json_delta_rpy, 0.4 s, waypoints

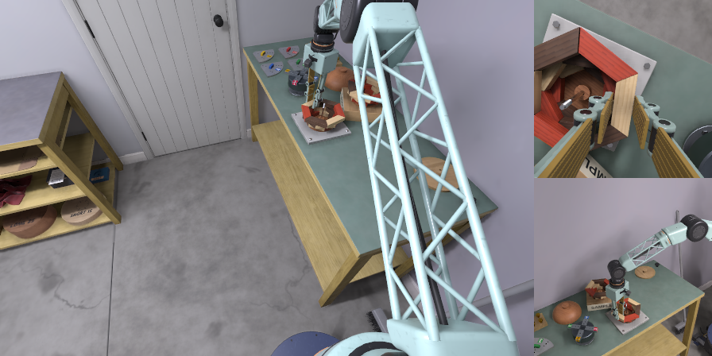R 1081 95 96, 0 1 -100, 78 63 0, 34. Base. Camera 55 217 795, 62 6 -78, 9 -100 0

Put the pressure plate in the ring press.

{"arm": {"position": {"x": -0.2, "y": 0.0, "z": 14.9}, "rotation": {"roll": 0.1, "pitch": 0.2, "yaw": 0.0}, "grip": 0.28}, "base": {"forward": -0.1, "left": 0.1, "turn_left": 0.0}}
